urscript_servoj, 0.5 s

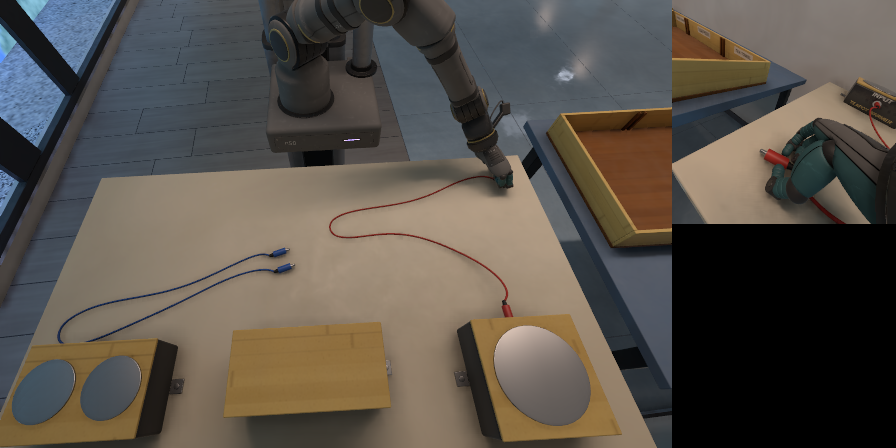R joints -41 49 31 105 61 -34 -21, 292 478 0, -10 41 -91, 97 23 0, 7, tips 15 25 90, 15 53 91, 5 36 62. Torso joints 528. Base. Camera 752 54 610, -51 1 -86, 5 100 -2
servoj([-0.7125, 0.8558, 0.5427, 1.8397, 1.0680, -0.6019, -0.3701])
rq_move(234)
set_thumb([0.015, 0.025, 0.090])
set_index([0.015, 0.053, 0.091])
set_middle([0.005, 0.036, 0.062])
set_torso([0.528])
set_base([0.000, 0.000, 0.0000])

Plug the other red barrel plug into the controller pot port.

servoj([-0.7125, 0.8633, 0.5414, 1.8387, 1.0566, -0.6041, -0.3610])
rq_move(248)
set_thumb([0.015, 0.028, 0.089])
set_index([0.015, 0.047, 0.090])
set_middle([0.005, 0.036, 0.061])
